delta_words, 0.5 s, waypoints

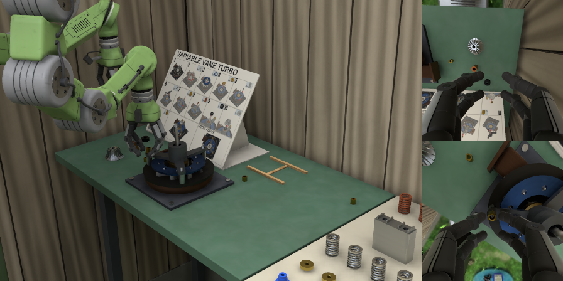R -202 671 1502, 0 100 0, 98 0 -21, 20, tips 19 -18 147, 18 18 147, -18 18 146, -18 -18 147. L -326 588 1766, 0 100 0, -64 0 77, 29, tips 19 23 147, 18 -22 147, -18 -23 146, -18 23 147. Base. Camera 773, -1 40 92, 100 3 0

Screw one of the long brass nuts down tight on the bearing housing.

R right 0 tipaway 0 close 12t500505500i500494500m500495500r500505500 L right 0 tipaway 0 close 1i500500500m500500500r500500500 B500500500
